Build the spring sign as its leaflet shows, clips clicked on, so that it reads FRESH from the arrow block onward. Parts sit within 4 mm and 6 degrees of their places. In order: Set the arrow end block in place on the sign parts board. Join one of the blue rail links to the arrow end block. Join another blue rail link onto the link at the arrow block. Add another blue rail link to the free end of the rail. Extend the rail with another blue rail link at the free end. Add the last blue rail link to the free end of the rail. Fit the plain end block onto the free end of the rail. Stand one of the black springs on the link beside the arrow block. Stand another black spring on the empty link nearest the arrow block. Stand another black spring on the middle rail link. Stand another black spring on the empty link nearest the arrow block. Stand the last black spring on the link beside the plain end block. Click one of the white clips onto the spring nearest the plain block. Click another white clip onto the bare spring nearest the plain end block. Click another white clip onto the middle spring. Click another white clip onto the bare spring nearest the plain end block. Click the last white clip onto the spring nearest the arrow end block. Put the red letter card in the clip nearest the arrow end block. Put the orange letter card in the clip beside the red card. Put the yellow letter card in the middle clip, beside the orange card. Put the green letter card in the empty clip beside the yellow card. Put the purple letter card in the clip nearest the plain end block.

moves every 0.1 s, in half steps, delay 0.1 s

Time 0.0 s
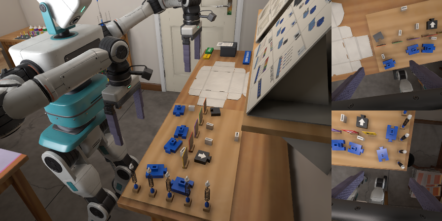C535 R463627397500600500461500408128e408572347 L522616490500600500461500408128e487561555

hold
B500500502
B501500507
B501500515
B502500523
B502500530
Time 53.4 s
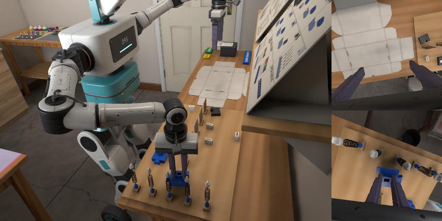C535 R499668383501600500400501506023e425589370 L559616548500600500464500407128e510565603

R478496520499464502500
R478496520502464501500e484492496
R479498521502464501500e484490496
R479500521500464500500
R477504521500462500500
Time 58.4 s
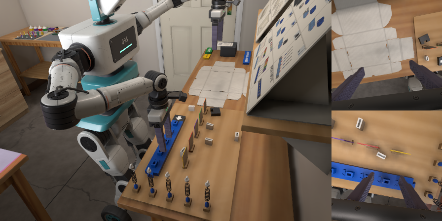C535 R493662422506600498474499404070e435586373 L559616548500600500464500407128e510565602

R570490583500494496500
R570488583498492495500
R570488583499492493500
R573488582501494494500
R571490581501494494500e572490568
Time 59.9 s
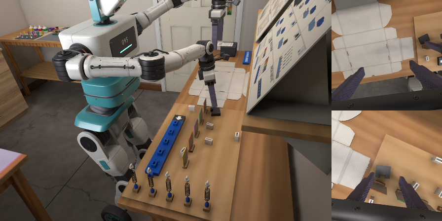C535 R548666488519598498493499400070e484591435 L559616548500600500464500407128e510565602

R510544506
R504524497
R501508498501498498500
hold
hold
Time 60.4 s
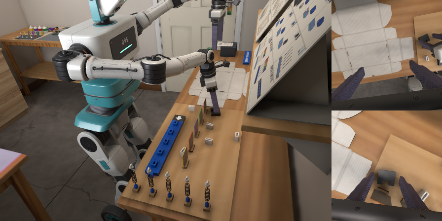C535 R549672488521598499495500400070e484594436 L559616548500600500464500407128e510565602

R500514500
R500526500
R500532500497500501500
R500530500
R500520500
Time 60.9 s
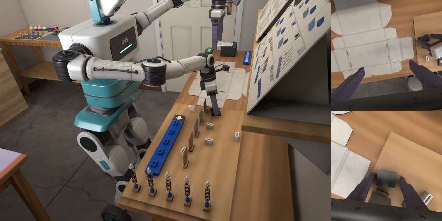C535 R549678488521598498495499400070e483597438 L559616548500600500464500407128e510565602

R498510499
R498506499
R500502500
hold
R500500500500500500460
R500500500500500500460
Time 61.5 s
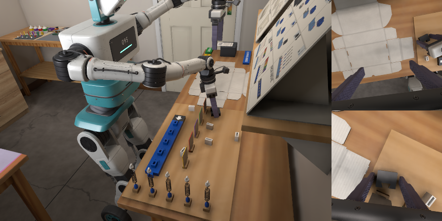C535 R549680488521598498495499400070e483598438 L559616548500600500464500407128e510565602

R500500500500500500460
hold
hold
R500500500500500500460
R500500500500500500490
R500500500500500500490
R500500500500500500490
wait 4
R500482500500504500500
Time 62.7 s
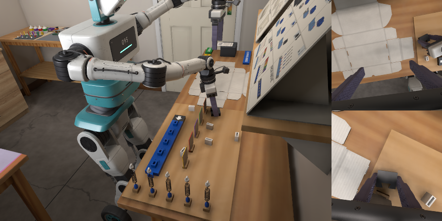C535 R549680488521598498495499400054e483598438 L559616548500600500464500407128e510565602

R499462497500508500500
R494440490500516500500
R486426481501526498500
R473426467500530500500
R463434452500532500500
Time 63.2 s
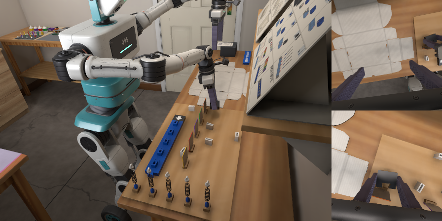C535 R546664484521598494476499403054e483589431 L559616548500600500464500407128e510565602

R454448440502536501500
R446460429501536503500
R442472424499536502500
R438480422499538502500
R437490421499538502500
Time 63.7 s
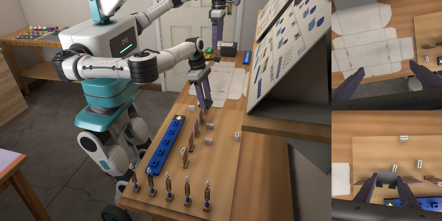C535 R531654464518598488444500417054e476582411 L559616548500600500464500407128e510565602

R437496419500536500500
R436500418499536502500
R435502420501536503500
R437502421501538503500
R437502421499538502500
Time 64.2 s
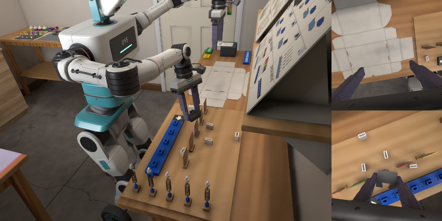C535 R514654442512598483419500441054e463581392 L559616548500600500464500407128e510565602

R437502421499536502500
R437502421499536502500
R437502421500536500500
R436502423500536500500
R436502423499536502500
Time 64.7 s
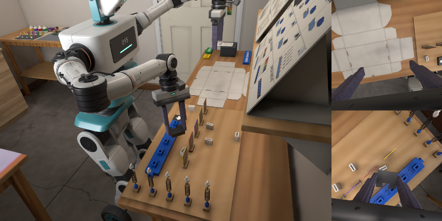C535 R496655420506598480404500473054e443582377 L559616548500600500464500407128e510565602

R437506424499536502500
R439512425499536502500
R439518425499536502500e418508475
R442528428499536502500e421506481
R447540436500536500500
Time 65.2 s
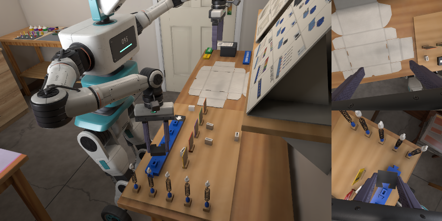C535 R479659399498598480400499508054e420584369 L559616548500600500464500407128e510565603

R458552449498534499500
R470560463497530501500
R484554480499522502500
R494538494500516500500
R498518499
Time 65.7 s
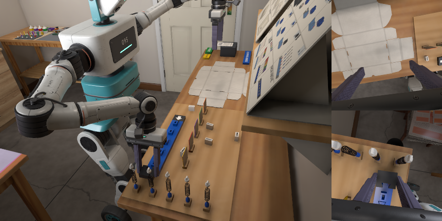C535 R472674390492598481406499533054e413590368 L559616548500600500464500407128e510565602

R500504500
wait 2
R502500501
R502502501501500498500
R502506501
R499512502
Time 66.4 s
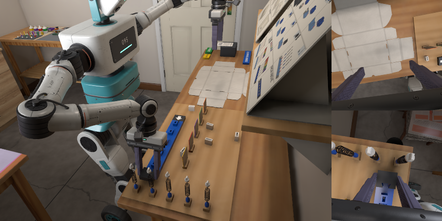C535 R472675390493598481406500533054e413590368 L559616548500600500464500407128e510565602

R499516502
R500516500
R502512501
R501508503
R501504503
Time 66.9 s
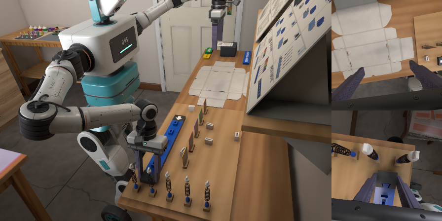C535 R472679390493598481406500534054e414591368 L559616548500600500464500407128e510565602

hold
hold
R503498504
R502498505
R503498506
R504498509
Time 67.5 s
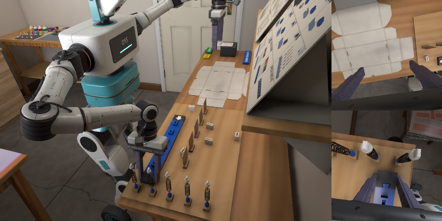C535 R472680390493598480406500534054e415592368 L559616547500600500464500407128e510565602

hold
hold
hold
R500500504500500500514
hold
hold
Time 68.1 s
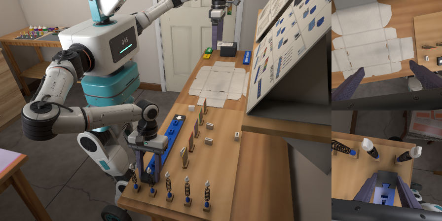C535 R472680391493598480406500534054e415592368 L559616548500600500464500407128e510565602

hold
R500500500
hold
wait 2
R501482498503500499500
R504460497504500497468
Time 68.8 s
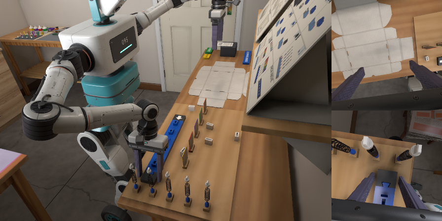C535 R473678391493598481406500533068e415591368 L559616548500600500464500407128e510565602

R508434493505500498500
R514414487508500498500
R520406481511500497500e479470500
R520412477511500497500e490470501
R520434477508500498500
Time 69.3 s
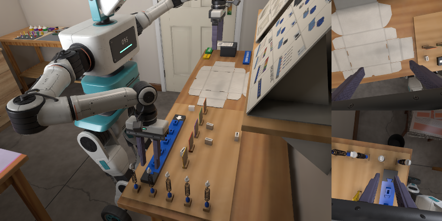C535 R477656387496599489406500533036e409584368 L559615548500600500464500407128e510565602

R517466478505500498500
R510512483505500498500
R503550486506500497500
R493572476506500497500
R488574464508500498500
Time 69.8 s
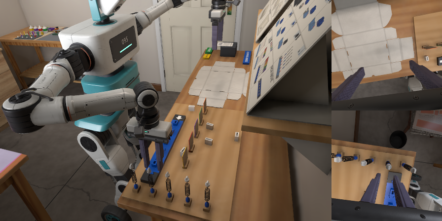C535 R479661382498600496406500533036e407586368 L559616548500600500464500407128e510565603

R487554461506500497500
R487528465505500496500
R493510480
hold
hold
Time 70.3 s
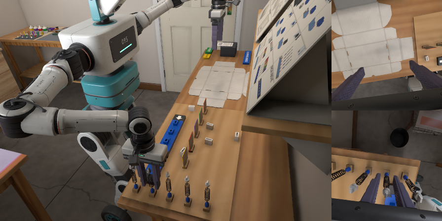C535 R476669375500600500406500533036e402588368 L559616548500600500464500407128e510565603

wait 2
R500512500
R500524500
R500532500
R499532502
R500522500
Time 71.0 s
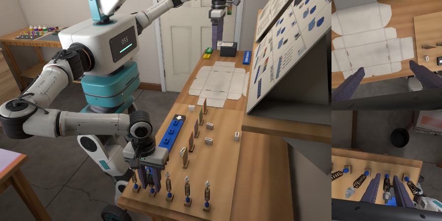C535 R476674375500600500406500533036e403590368 L559616548500600500464500407128e510565603

R500512500
hold
hold
R500500500502500501464
hold
